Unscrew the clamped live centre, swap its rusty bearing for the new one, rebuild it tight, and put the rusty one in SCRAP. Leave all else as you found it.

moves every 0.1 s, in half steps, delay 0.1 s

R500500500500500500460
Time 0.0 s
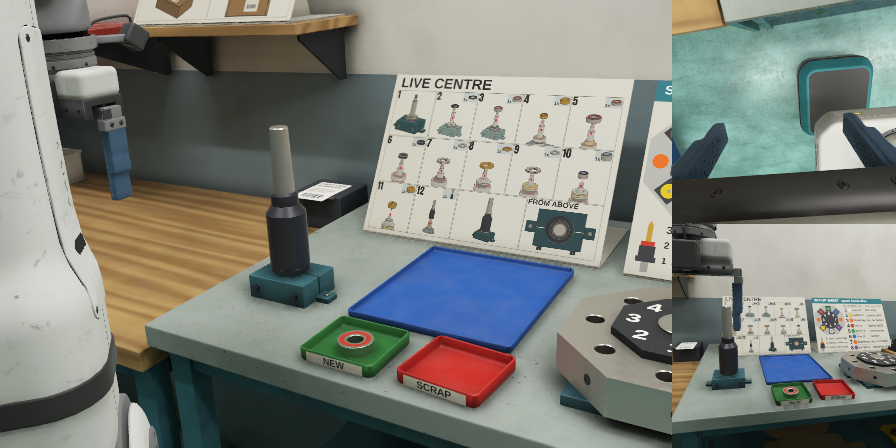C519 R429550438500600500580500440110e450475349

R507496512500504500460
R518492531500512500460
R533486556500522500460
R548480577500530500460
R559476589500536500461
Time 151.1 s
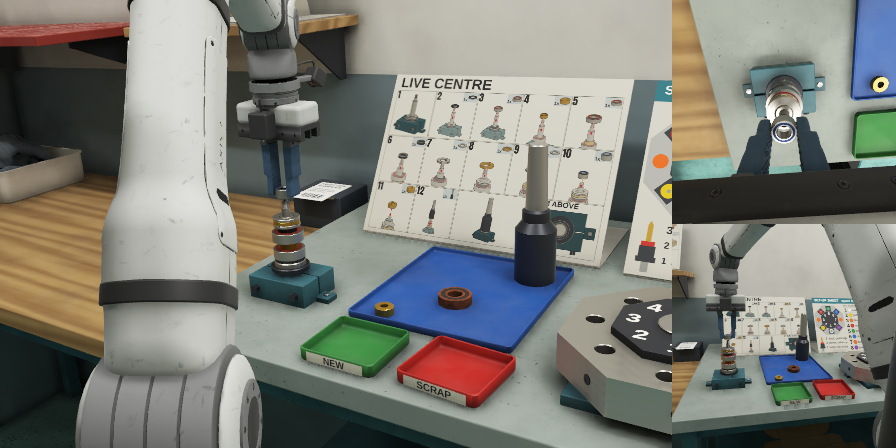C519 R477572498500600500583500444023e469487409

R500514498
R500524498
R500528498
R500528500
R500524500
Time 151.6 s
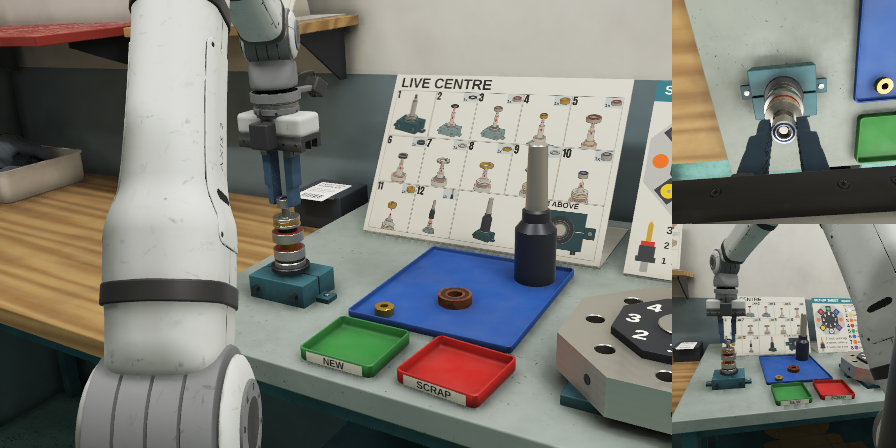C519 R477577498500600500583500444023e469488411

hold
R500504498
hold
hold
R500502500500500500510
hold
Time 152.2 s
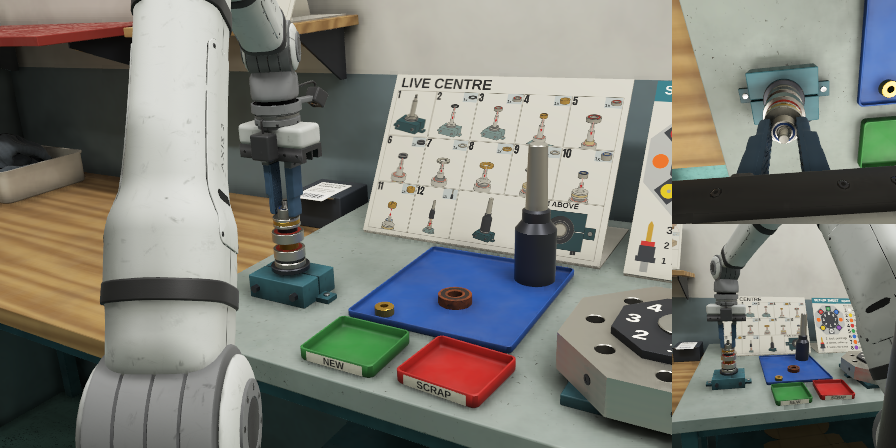C519 R477579498500600500583500444023e469488411

hold
R500500500
R500488498
R500468500
R512454491500500500505
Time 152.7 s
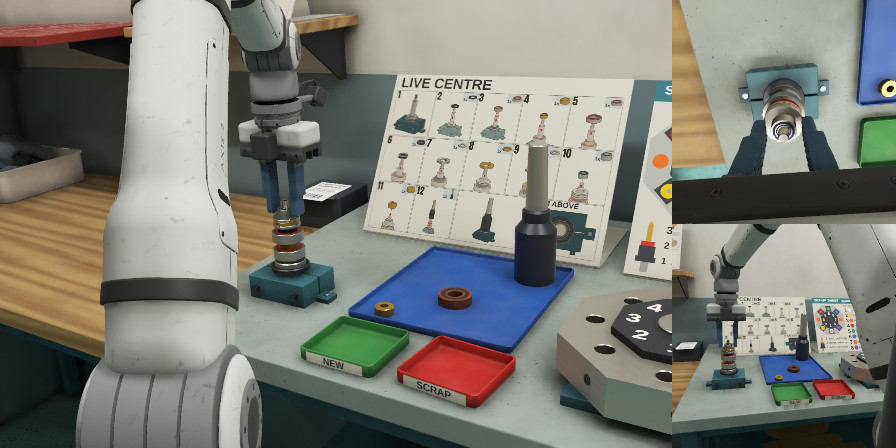C519 R477578497500600500583500444033e469488411

R533454476
R556472461
R571502448
R573534446
R567558450
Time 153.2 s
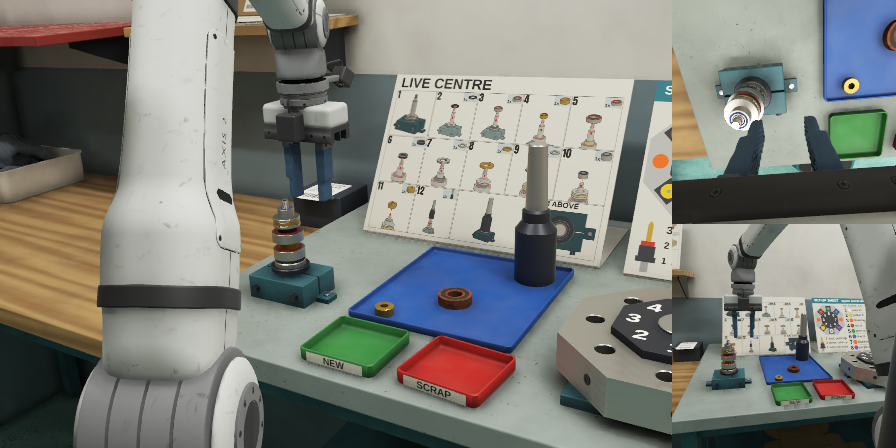C519 R491574487500600500583500445038e473484402

R562574454
R556582459
R552580461
R550576463
R542564468
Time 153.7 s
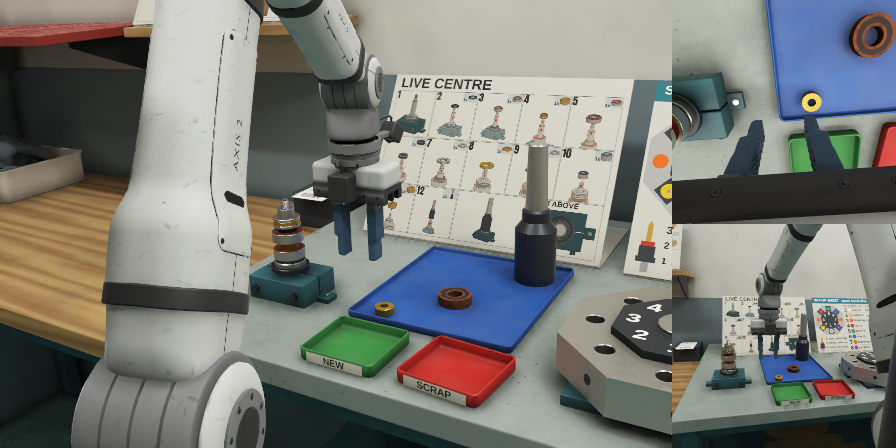C519 R506594477500600500583500444038e480486403

R533550476
R519530487
R508512494
hold
hold
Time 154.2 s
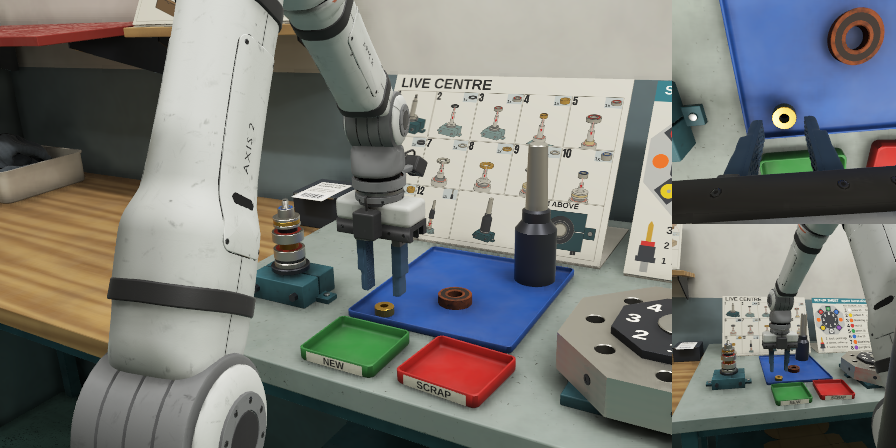C519 R510601474500600500583500445038e482487405

hold
R500518498
R500534498
R500540498
R500532500
R498518498
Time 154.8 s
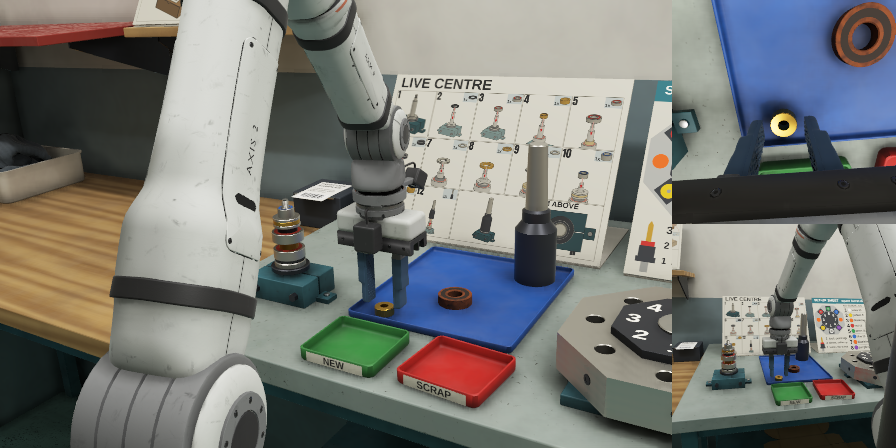C519 R510607473500600500583500444038e484488408

R500506500
hold
R500498500500500500462
hold
hold
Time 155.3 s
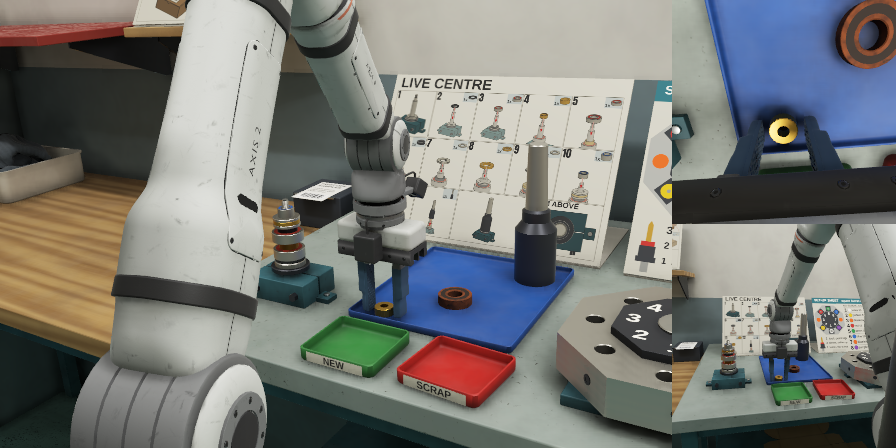C519 R510609473500600500583500444037e484489409

R500500500
hold
hold
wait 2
R500488500500492500500
R500474502500484500500
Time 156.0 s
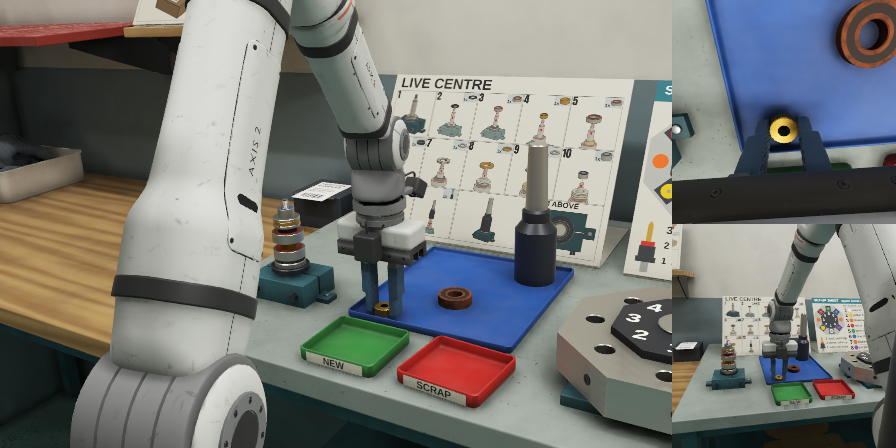C519 R510609473500600500583500445026e484489409

R496458504500476500500
R490450507500472500500
R481442513500466500500
R473438520500464500500
R465436526500462500500
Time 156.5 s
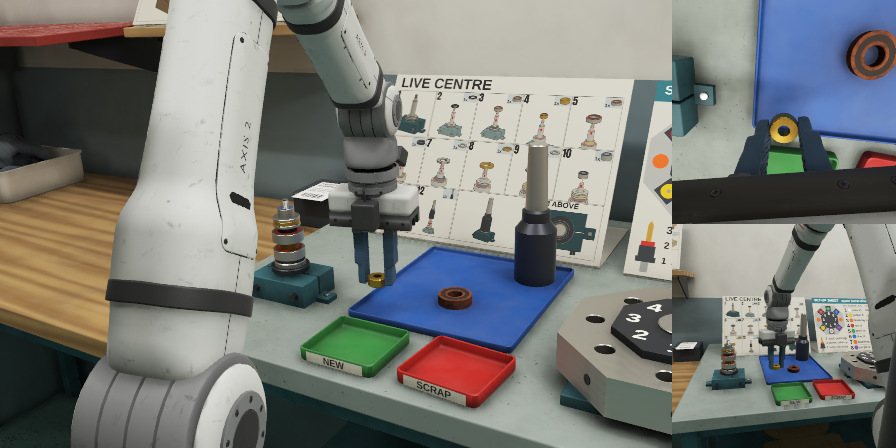C519 R508597475500600500594500467026e481486404

R464436528500462500500
R462436528500462500500
R464436528500462500500
R464436528500462500500
R462438528500462500500
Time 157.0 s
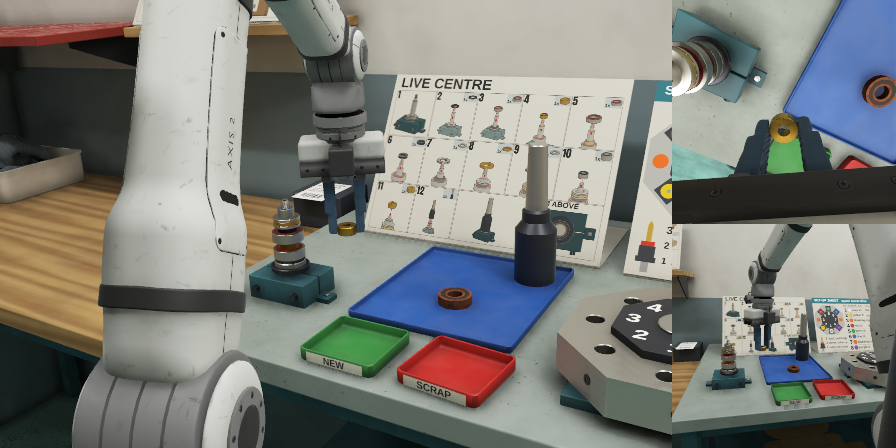C519 R498580482500600500600500501026e476484401

R460446530500462500500
R456454533500462502500
R452466537500462502500
R448476539500464500500
R446492539500466500500
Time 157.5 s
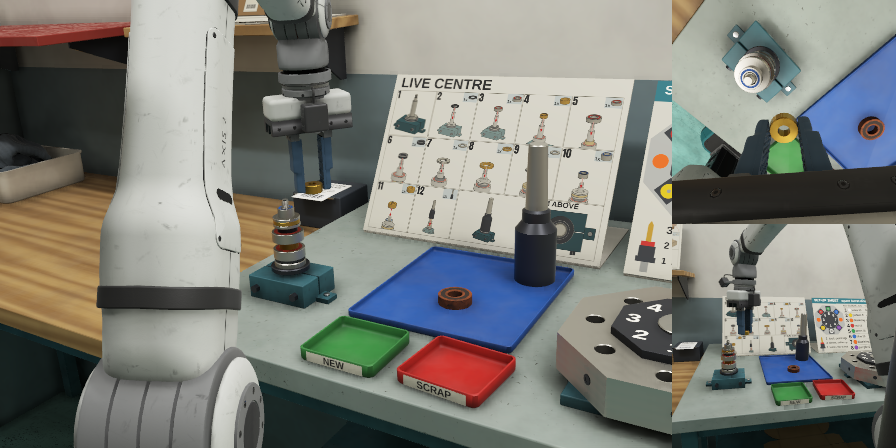C519 R487568491500600500594500534026e472484402

R450504537500470500500
R465520526500480500500
R481528513500488500500
R494522502
hold
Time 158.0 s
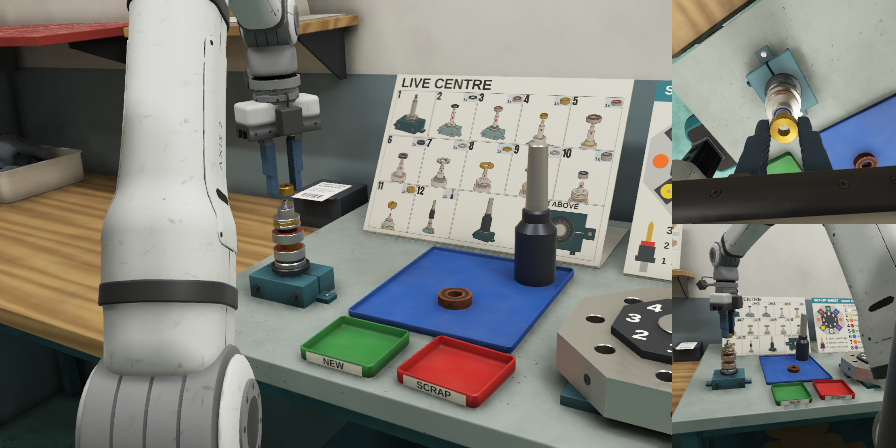C519 R478572497500600500585500552026e469487409

hold
hold
R500504500
R500508502
R500512502
R500512500500508500500
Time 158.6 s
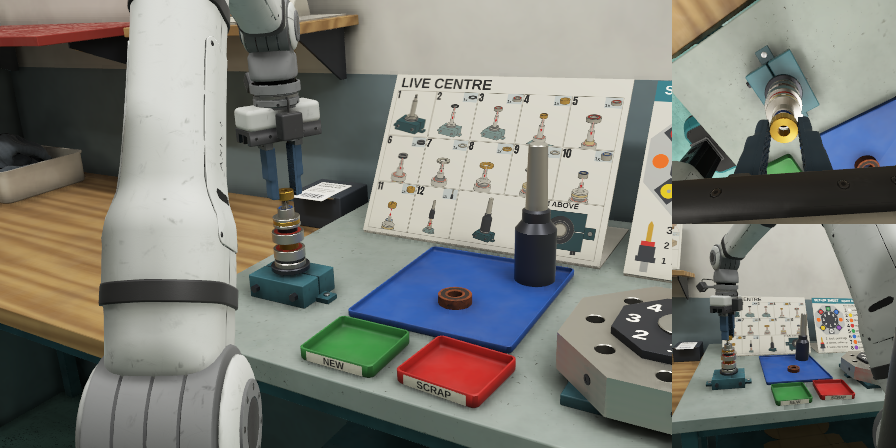C519 R478573498500600500585500552026e469488410

R500508500500544500500
R500504502500584500500
R500502502500606500500
R500502502500612500500
R502502502500612500500
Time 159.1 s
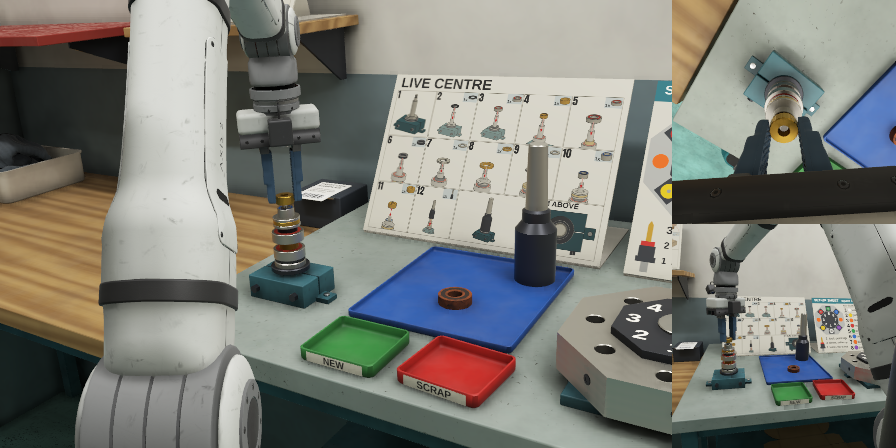C519 R477574497500600500600500506026e469488410

R502502502500612500500
R502502502500612500500
R502502502500612500500
R502502502500612500500
R502502502500612500500
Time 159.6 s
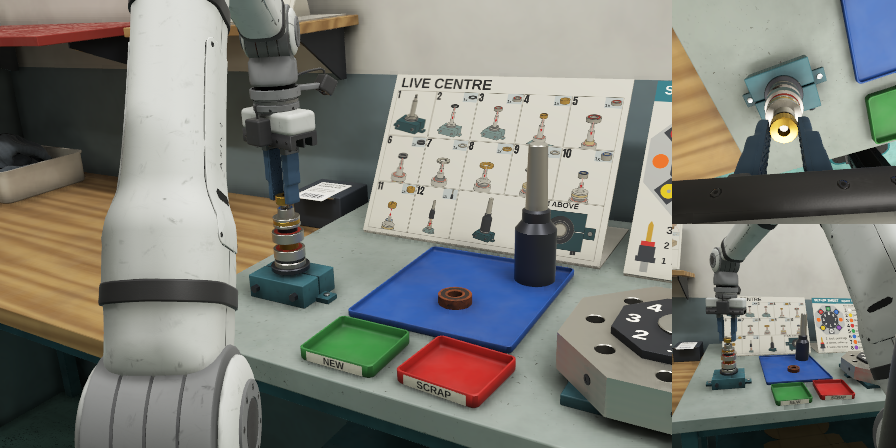C519 R477574497500600500559500420026e469488410

R502502502500612500500
R502502500500612500500
R502502500500612500500
R502502500500614500500
R502502500500614500500
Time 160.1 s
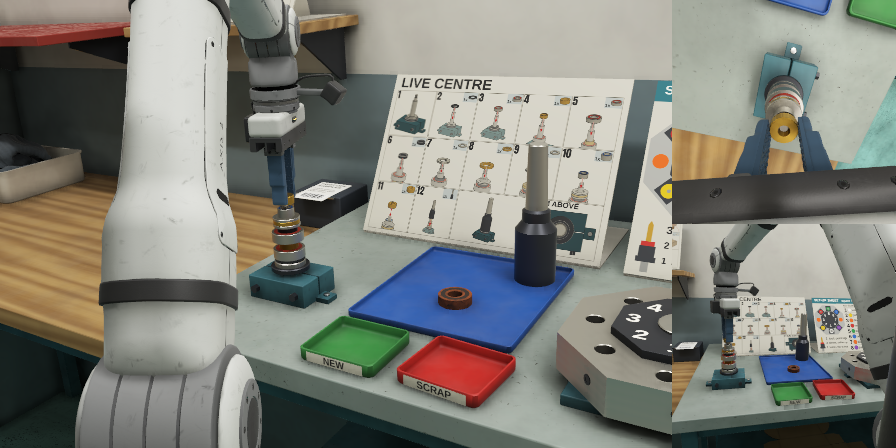C519 R477574498500600500465500406026e469488410

R502502500500612500500
R502502500500612500500
R502502500500604500500
R502502500500568500500
R502502500500528500500
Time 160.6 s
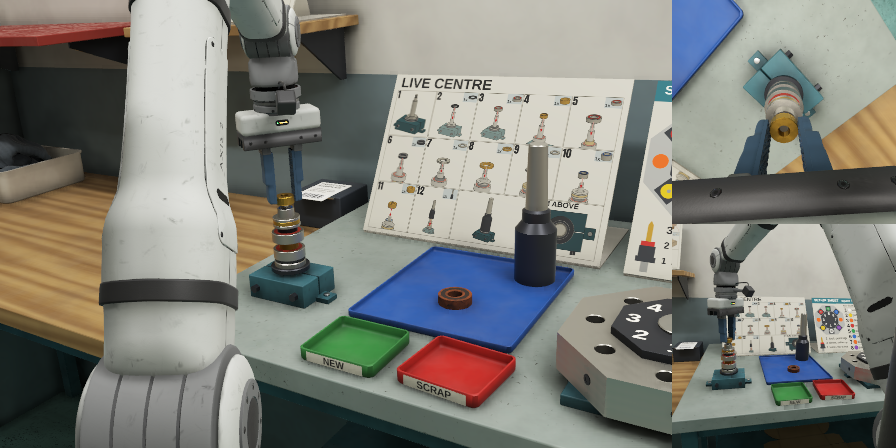C519 R477574498500600500403500476026e469488410

hold
hold
R502502500500500500510
R502502500500500500508
hold
hold
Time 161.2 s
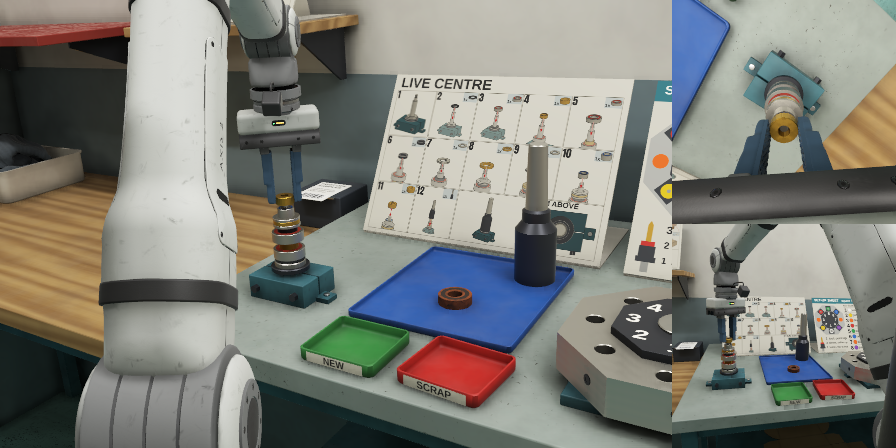C519 R478575498500600500401500489030e469488410

R500500500500492500500
R500498500500454500500
R500498500500410500500
R500498500500388500500
R500500498500384500500
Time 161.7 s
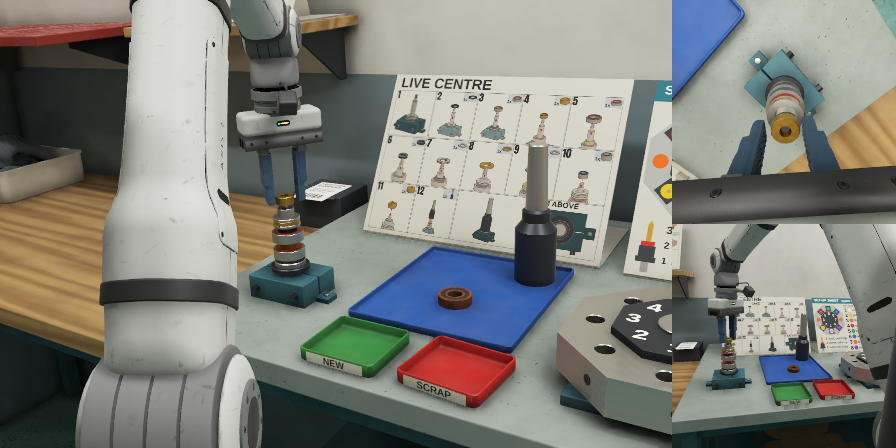C519 R478575498500600500414500449034e469488410

R500500500500382500500
R500500500500382500500
R500500500500382500500
R500500498500382500500
R500498500500382500500
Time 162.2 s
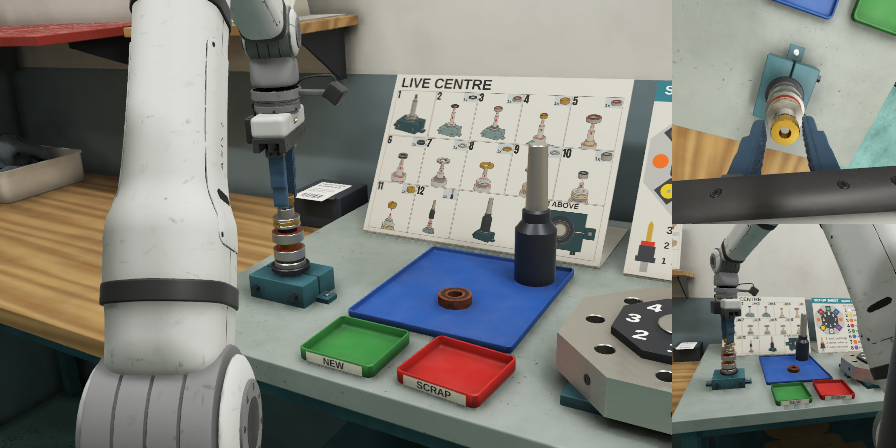C519 R478575498500600500490500400034e469488410

R500498500500382500500
R498500500500384500500
R500500500500384500500
R500500500500382500500
R500500500500382500500
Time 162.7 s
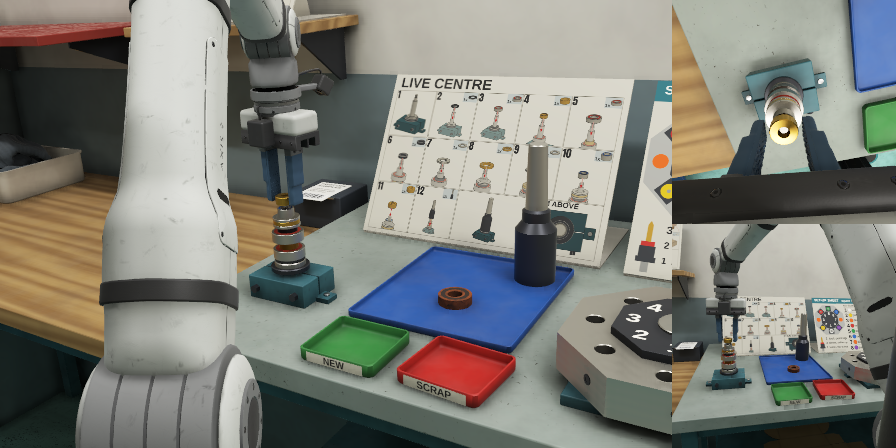C519 R478575498500600500587500451034e469488410

R500500500500382500500
R500500500500382500500
R500500500500382500500
R500500498500384500500
R500500498500384500500
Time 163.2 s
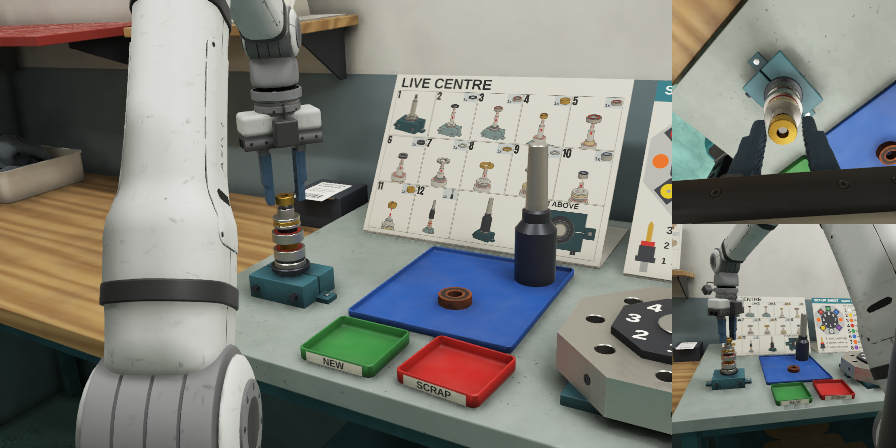C519 R478575498500600500591500542034e469488410

R500498500500382500500
R500498500500382500500
R500500500500382500500
R500500500500382500500
R500500500502382500500
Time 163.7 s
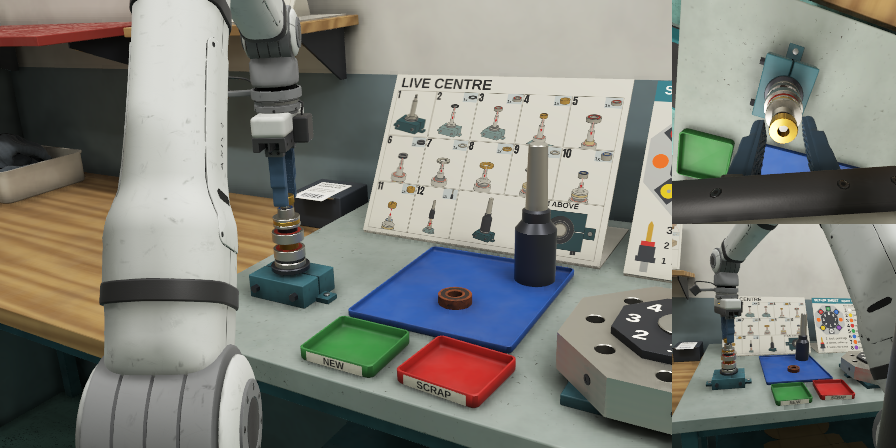C519 R478575498500600500499500600034e469488410

R500500500502382500500
R500500498500390500500
R500498500500430500500
R500500500500472500500
hold
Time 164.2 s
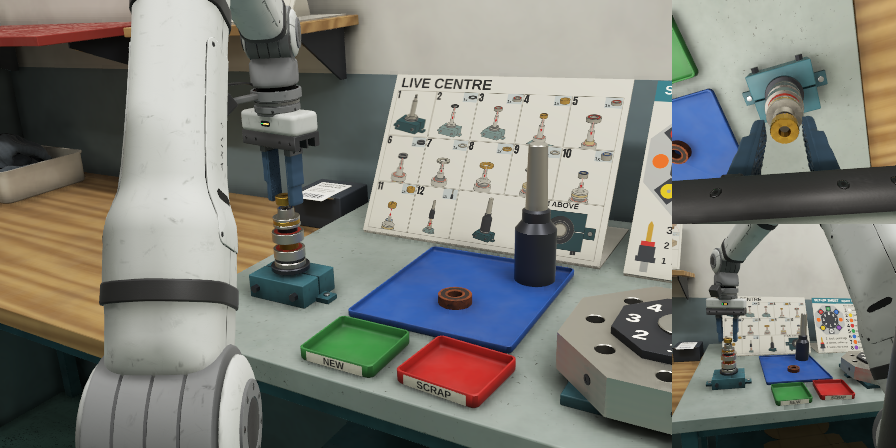C519 R478575498500600500425500566034e469488410

R500500500500500500466
hold
hold
hold
R500500500500508500500
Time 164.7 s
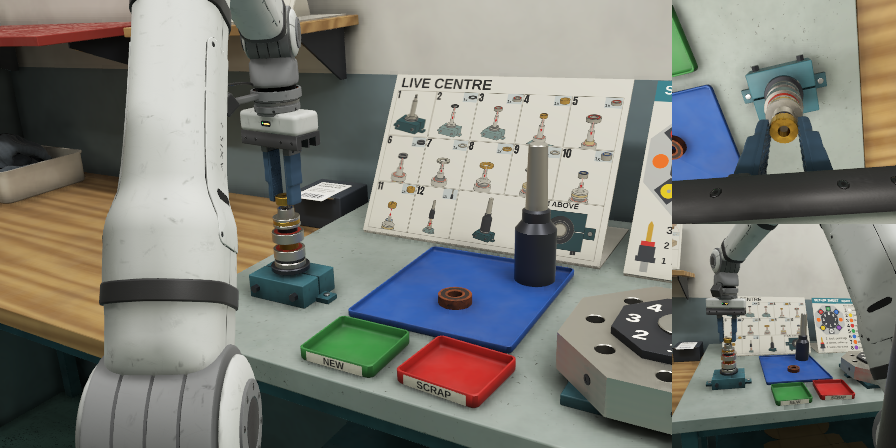C519 R478575498500600500425500566026e469488410

R500500500500546500500
R500500500500590500500
R500500500500614500500
R500500500500618500500
R500500500500616500500
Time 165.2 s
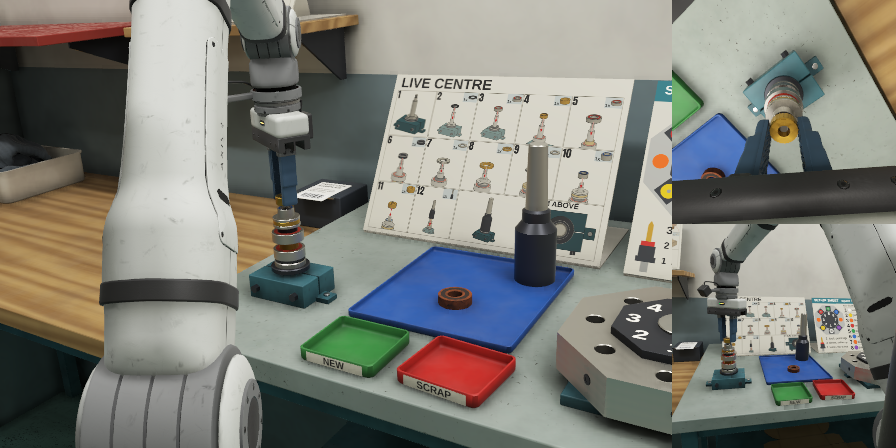C519 R478575498500600500478500598025e469488410

R500500500500616500500
R500500500500618500500
R500500502500618500500
R500500502500618500500
R500500502500618500500
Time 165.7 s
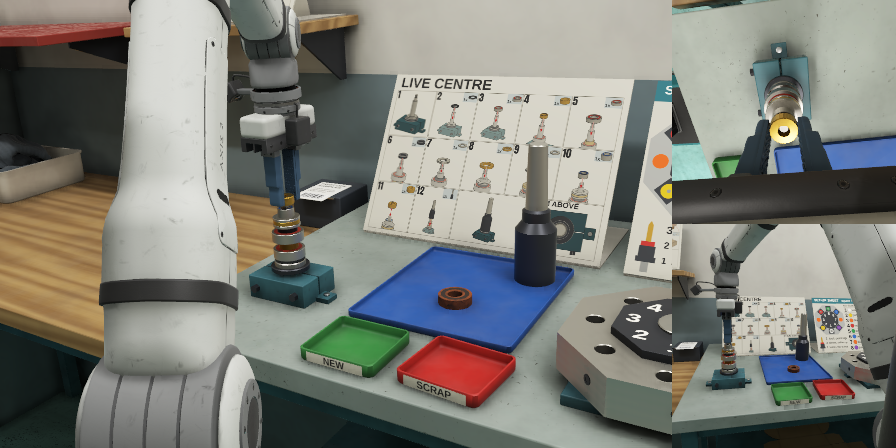C519 R478575497500600500573500568025e469488410

R500500502500618500500
R500500502500618500500
R500500502500618500500
R502500502500618500500
R502500502500618500500
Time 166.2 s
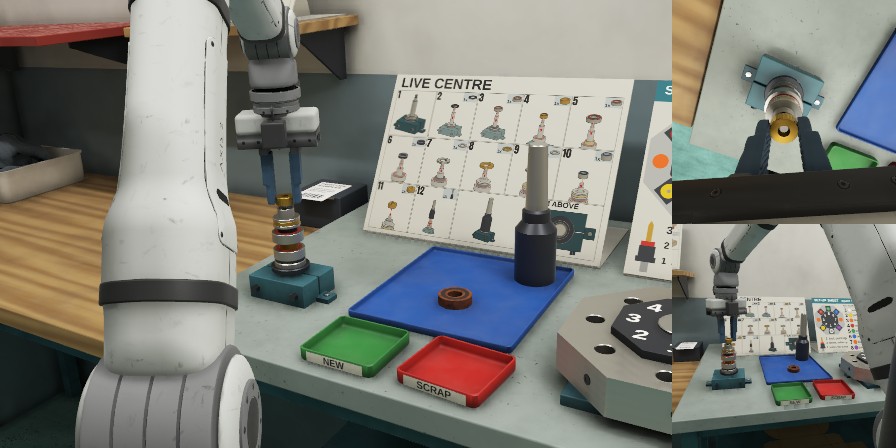C519 R477575497500600500595500470025e469488410

R502500502500618500500
R502500502500616500500
R502500502500616500500
R502500502500618500500
R504500502500618500500
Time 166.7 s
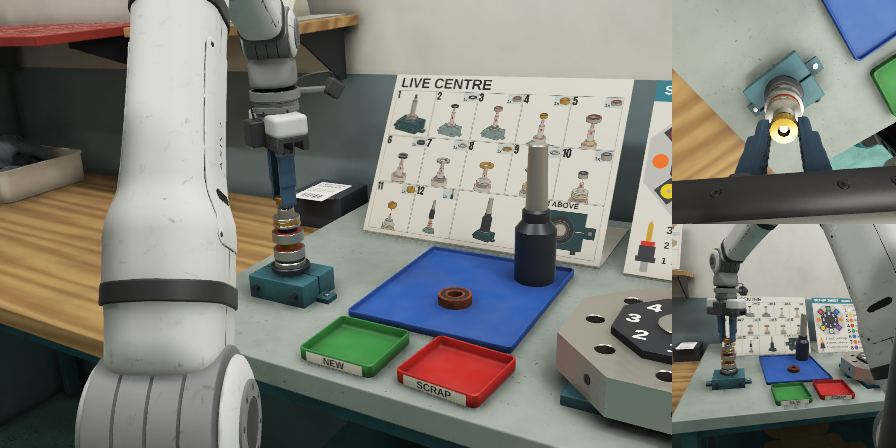C519 R477575497500600500533500406025e469488410

R504500500500618500500
R504500500500618500500
R504500500500618500500
R502500500500618500500
R502500500500618500500
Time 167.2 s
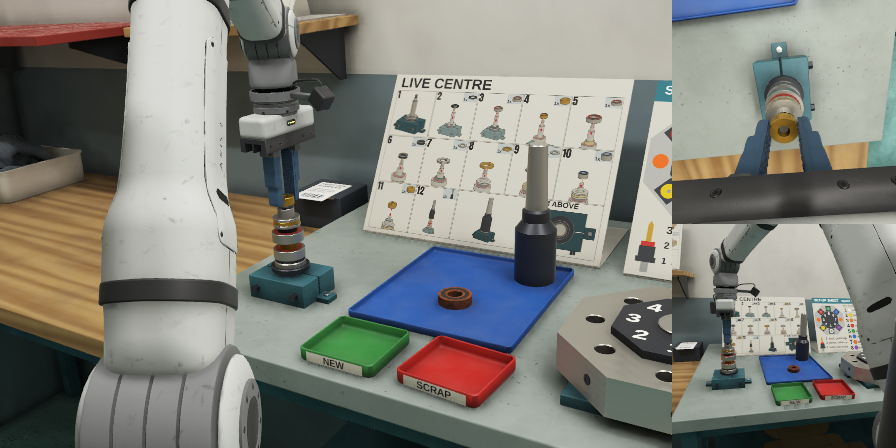C519 R477575498500600500434500425025e469488410

R502500500500610500500
R502500500500572500500
hold
hold
hold
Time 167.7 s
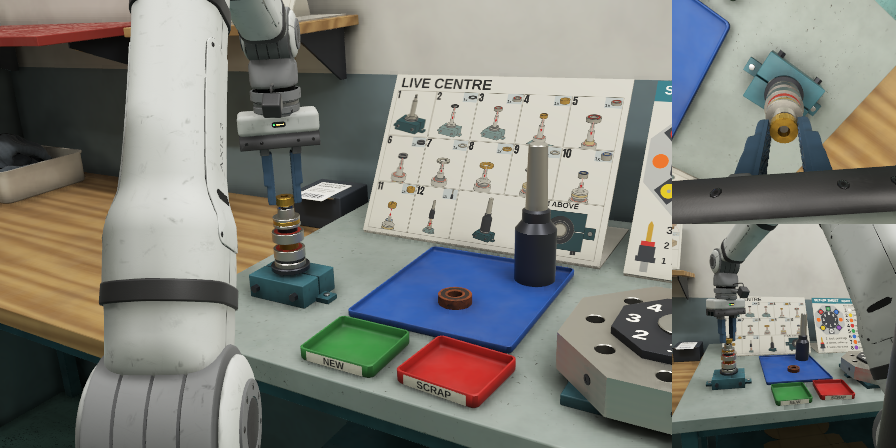C519 R477575498500600500401500488025e469488410

R502500498500500500510
R502500498500500500509
hold
hold
R498498500500474500500
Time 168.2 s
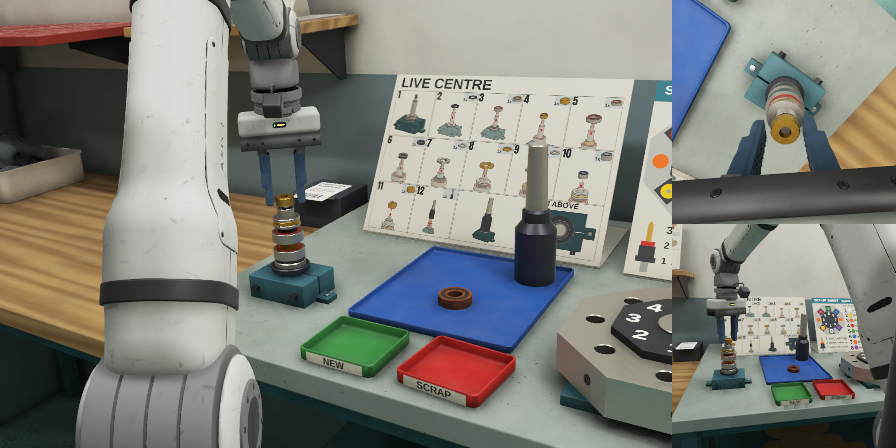C519 R478575497500600500401500489034e469488410

R500498500500430500500
R500500500500396500500
R500500500500384500500
R500500500500382500500
R500498500500382500500
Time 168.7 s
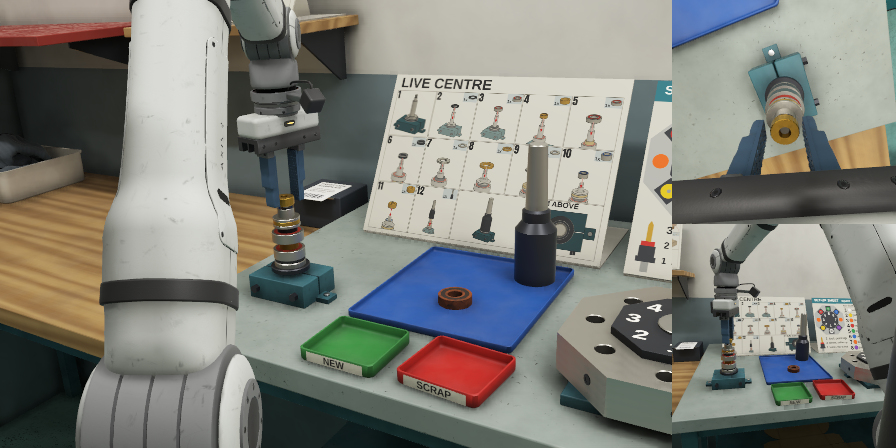C519 R478575498500600500434500425034e469488410

R500500500500384500500
R500500500500384500500
R500500500500382500500
R500500500500382500500
R500500500500382500500
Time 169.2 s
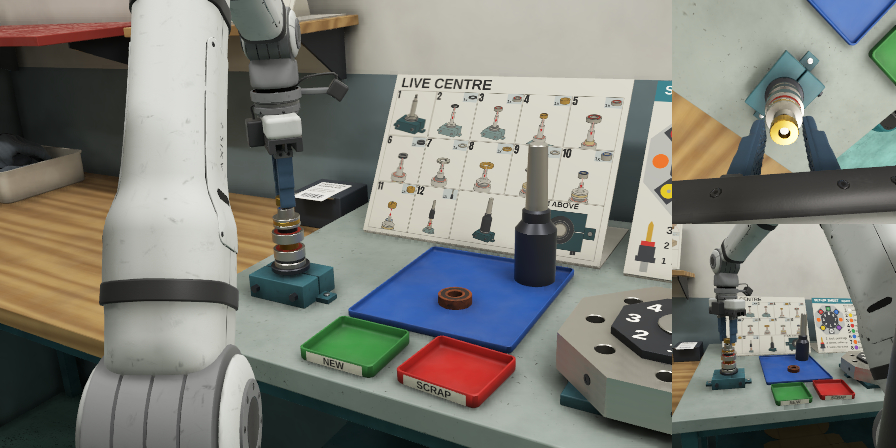C519 R478575498500600500532500405034e469488410

R500500500500382500500
R500498500500382500500
R500498500500384500500
R500500500500384500500
R500500500500382500500
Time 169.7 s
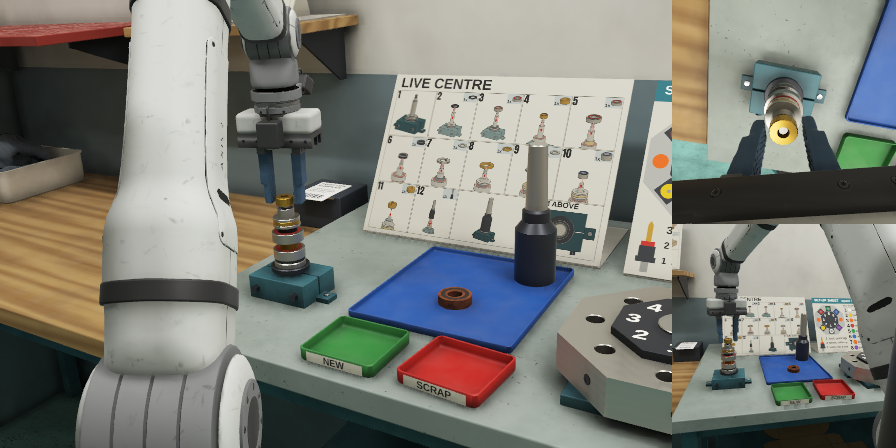C519 R478575498500600500598500480034e469488410

R500500500500382500500
R500500498500382498500
R500500498500382498500
R500498500500382500500
R500498500500382500500
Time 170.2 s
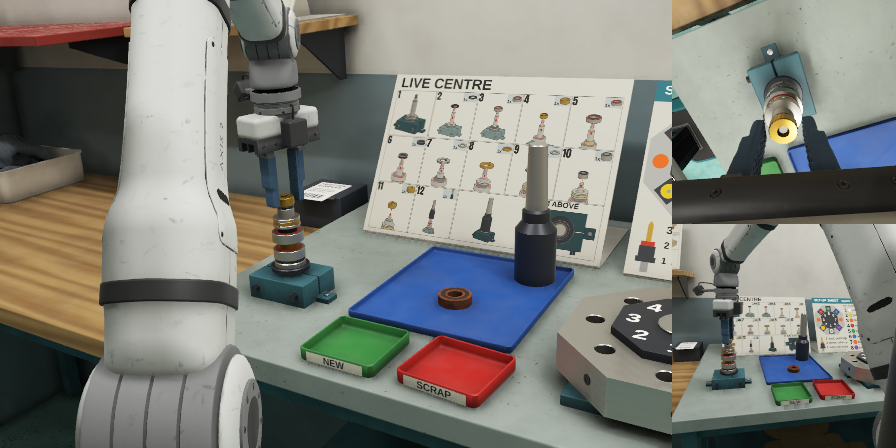C519 R478575498500600500558500582034e469488410

R500500500500384500500
R498500500500384500500
R500500500500382500500
R500500500500382500500
R500500500500382500500
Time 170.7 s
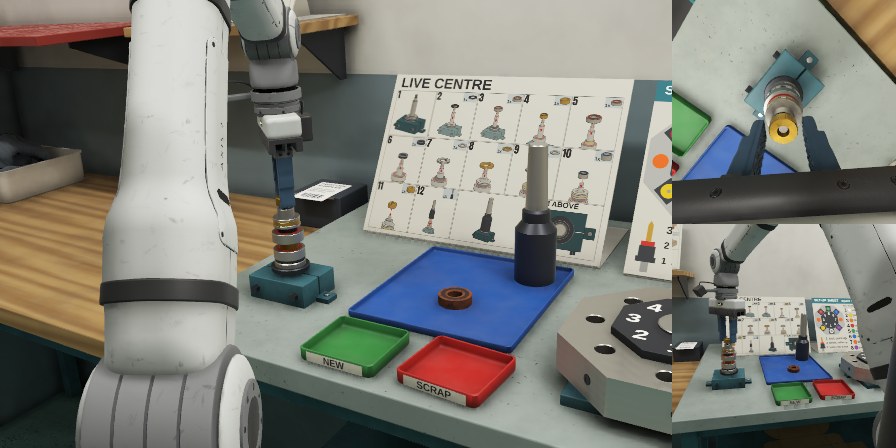C519 R478575498500600500468500595034e469488410

R500500500500408500500
R500500500500452500500
hold
hold
R500500500500500500466
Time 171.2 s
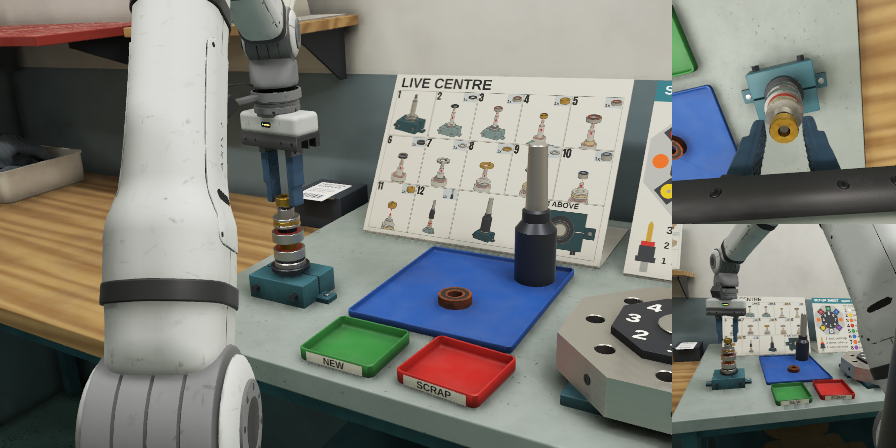C519 R478575498500600500425500566034e469488410

hold
hold
hold
hold
hold
R500498498500526500500
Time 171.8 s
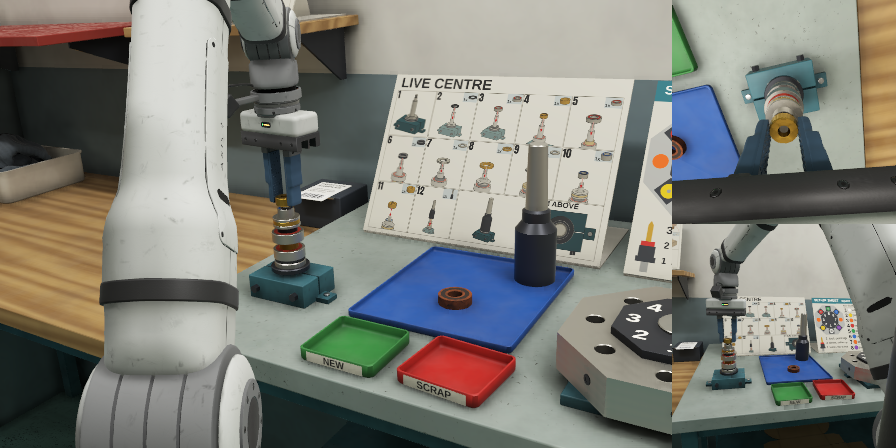C519 R478575498500600500425500566026e469488410

R500498498500570500500
R500498500500604500500
R500498500500616500500
R500498500500618500500
R500498500500618500500
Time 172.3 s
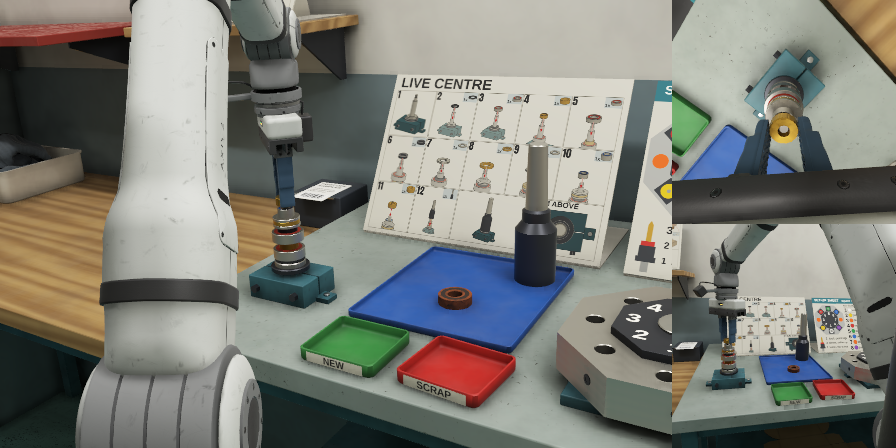C519 R478575498500600500488500599026e469488410

R500498500500618500500
R500498500500618500500
R500498502500616500500
R500498502500616500500
R500498502500618500500
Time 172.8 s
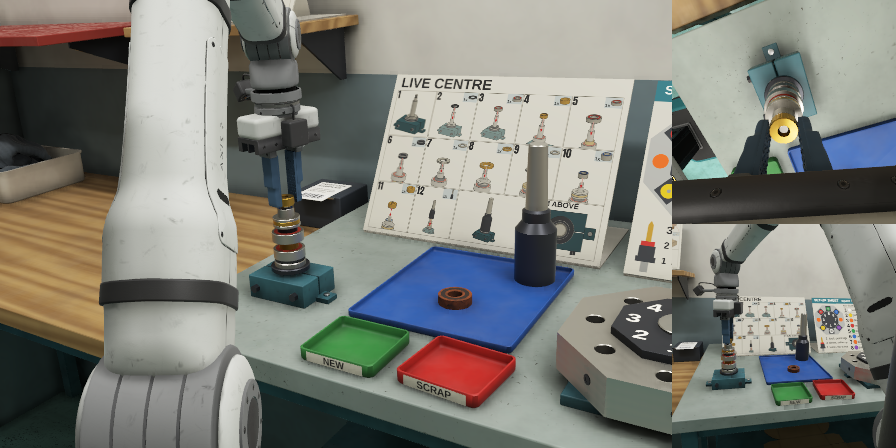C519 R478575497500600500586500552026e469488410

R500498502500618500500
R500498502500618500500
R500498502500618500500
R502498502500618500500
R502498502500618500500
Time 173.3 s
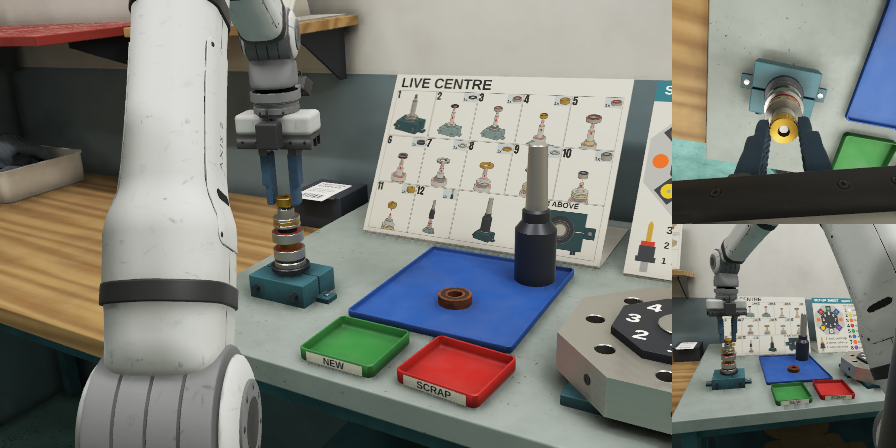C519 R477575497500600500592500461026e469488410

R502498502500618500500
R502498502500618500500
R502498502500618500500
R504498502500618498500
R504498502500618498500
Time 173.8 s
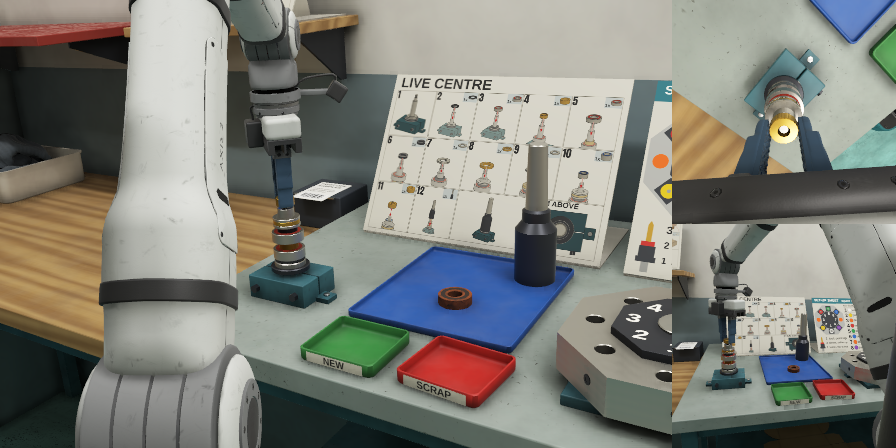C519 R477575497499600500512500401026e469488410

R504498500500616500500
R504498500500616500500
R504498500500618500500
R504498500500618498500
R502498500500618500500
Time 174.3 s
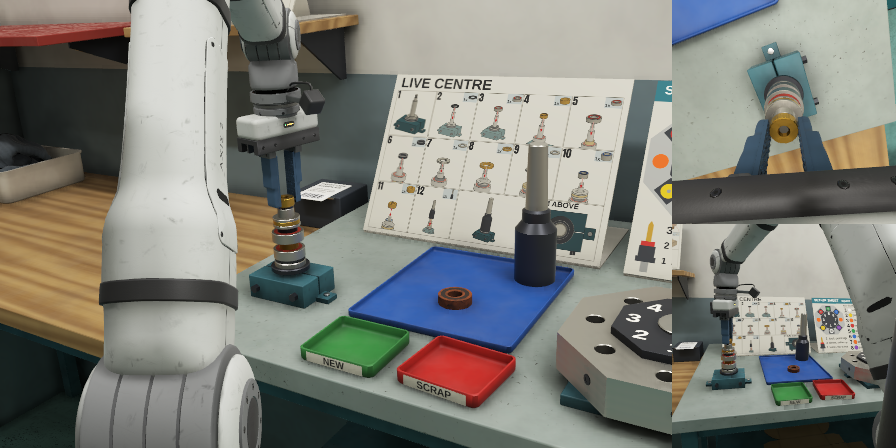C519 R477575498500600500414500449026e469488410

R502498498500592500500
R502498498500548500500
hold
hold
R502498498500500500510
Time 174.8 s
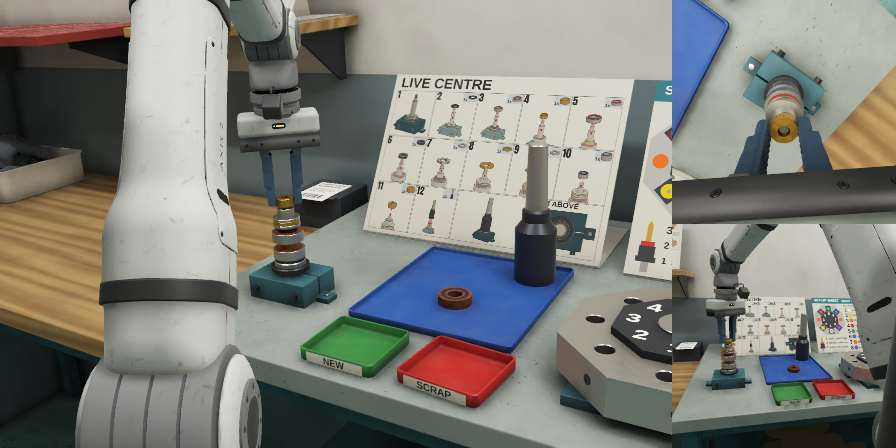C519 R477575498500600500401500488026e469488410

R502498498500500500508
hold
hold
R500500500498492500500
R500500500498454500500
R500500500500410500500
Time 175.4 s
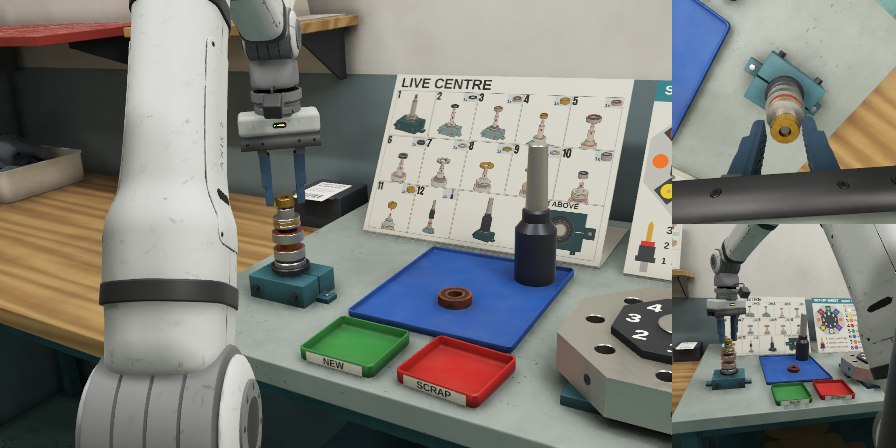C519 R478575498500600500401500484034e469488410

R500500500500386500500
R498500500500382500500
R498500500500382500500
R500500500500384500500
R500500500500384500500
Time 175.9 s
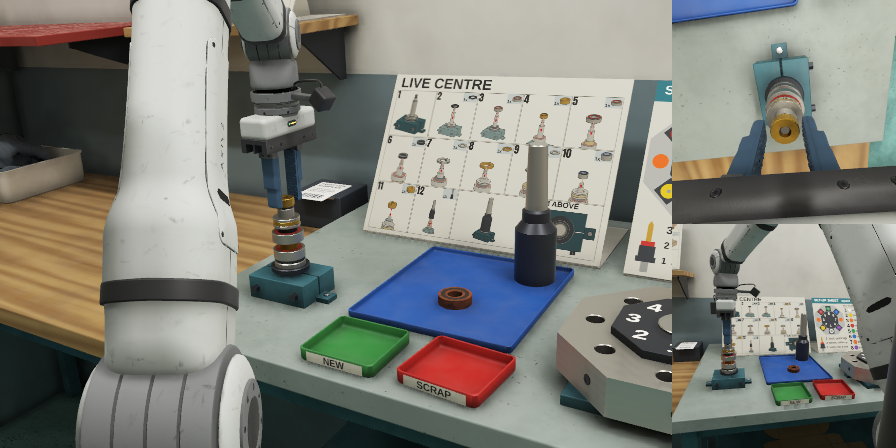C519 R478575498500600500460500408034e469488410

R500500500500382500500
R500500500500382500500
R500498498500382500500
R500500500500382500500
R500500500500382500500
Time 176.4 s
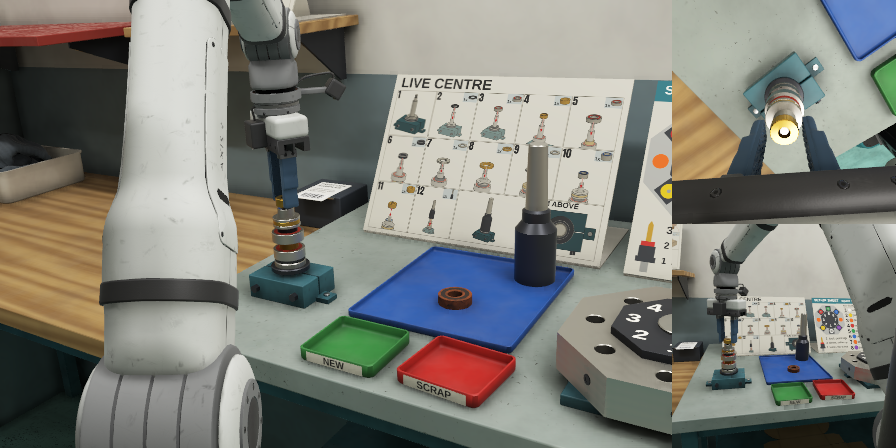C519 R478575498500600500560500420034e469488410

R500500500500384500500
R500498500500384500500
R500498500500382500500
R500500500500382500500
R500500500500382500500
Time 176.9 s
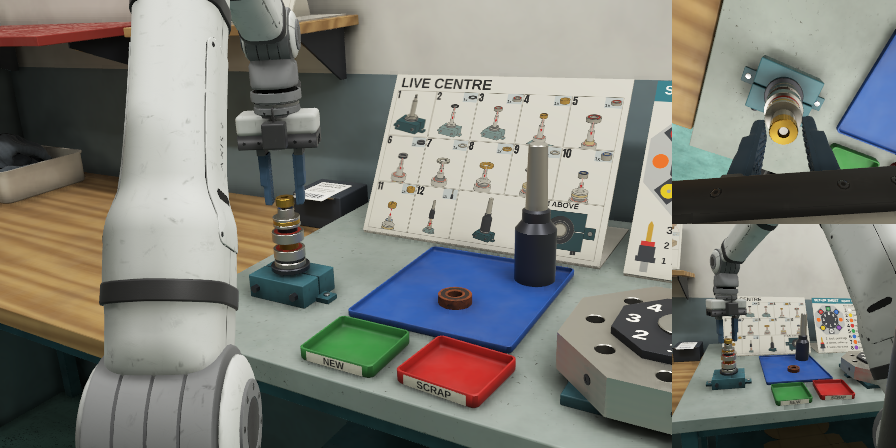C519 R478575498500600500600500501034e469488410

R500500500500382500500
R500500500500382500500
R500500498500382500500
R500500498500384498500
R500498500500384498500
